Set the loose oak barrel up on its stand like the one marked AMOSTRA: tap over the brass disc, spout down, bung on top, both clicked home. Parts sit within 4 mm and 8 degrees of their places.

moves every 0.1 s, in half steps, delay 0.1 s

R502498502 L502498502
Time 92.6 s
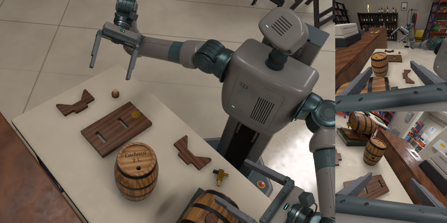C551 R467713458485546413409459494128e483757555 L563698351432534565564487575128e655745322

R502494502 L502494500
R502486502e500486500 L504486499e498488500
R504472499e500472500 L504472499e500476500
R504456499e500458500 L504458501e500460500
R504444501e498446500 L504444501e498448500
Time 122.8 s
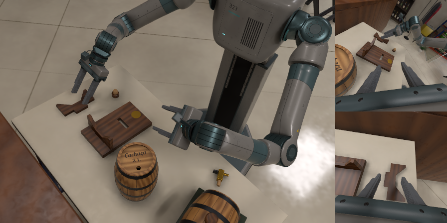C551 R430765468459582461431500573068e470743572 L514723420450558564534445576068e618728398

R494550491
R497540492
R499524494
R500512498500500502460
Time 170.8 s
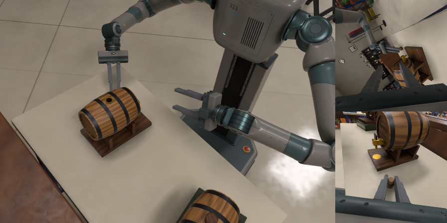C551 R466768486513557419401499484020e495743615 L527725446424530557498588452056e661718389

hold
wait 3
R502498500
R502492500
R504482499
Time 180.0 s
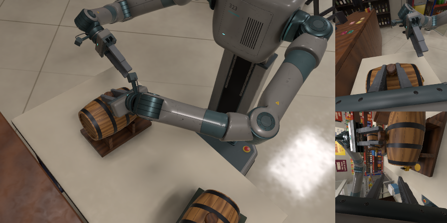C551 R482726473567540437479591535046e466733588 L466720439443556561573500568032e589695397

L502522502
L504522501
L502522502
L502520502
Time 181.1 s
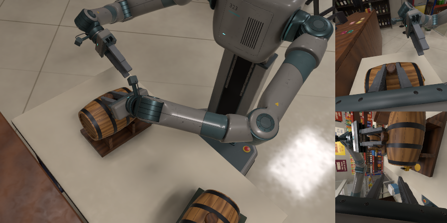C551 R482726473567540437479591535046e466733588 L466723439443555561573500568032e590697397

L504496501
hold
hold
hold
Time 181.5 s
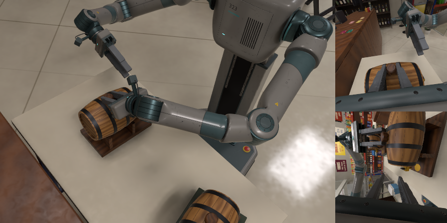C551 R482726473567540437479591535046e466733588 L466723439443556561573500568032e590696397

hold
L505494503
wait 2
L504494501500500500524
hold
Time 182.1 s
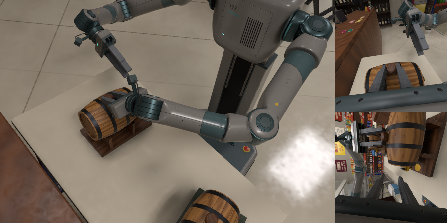C551 R482726473567540437479591535046e466733588 L466722440443556561573500568050e590696397

L504496501
hold
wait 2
L504496499
L506490499
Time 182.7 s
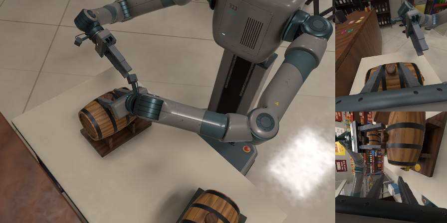C551 R482726473567540437479591535046e466733588 L466722440443556561573500568056e590696397

L509480494
L516458487
L526434477
L536408465
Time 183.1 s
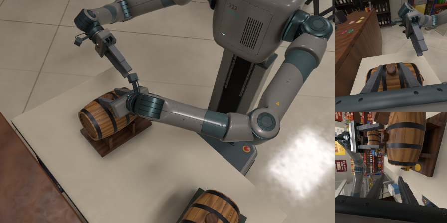C551 R482726473567540437479591535046e466733588 L467720439443556561573500568056e590694396

L547394457
L550390452
L549398455
L538422465
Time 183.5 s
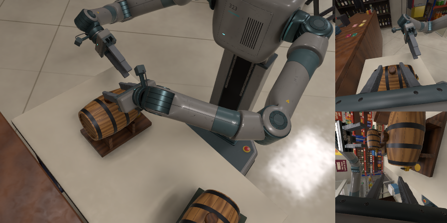C551 R482726473567540437479591535046e466733588 L473704432443556560573500568056e595686392

L524448477
L514474489
hold
hold
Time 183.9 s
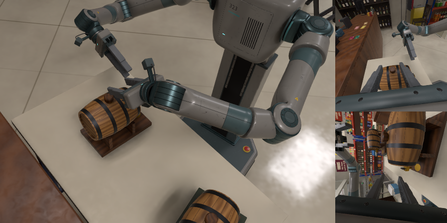C551 R482726473567540437479591535046e466733588 L478694427443556560573500568056e598680389

hold
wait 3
L502500502
hold
hold
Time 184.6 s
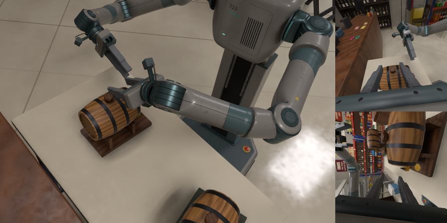C551 R482726473567540437479591535046e466733588 L478694427443556561573500568056e598680389

hold
hold
hold
hold
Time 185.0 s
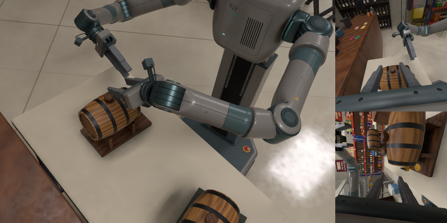C551 R482726473567540437479591535046e466733588 L478694427443556561573500568056e598680390

hold
hold
hold
hold
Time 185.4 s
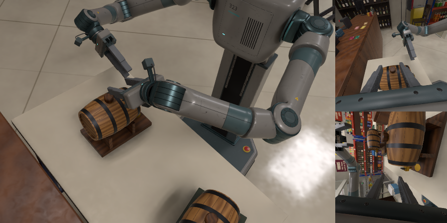C551 R482726473567540437479591535046e466733588 L478694427443556561573500568056e598680390

done
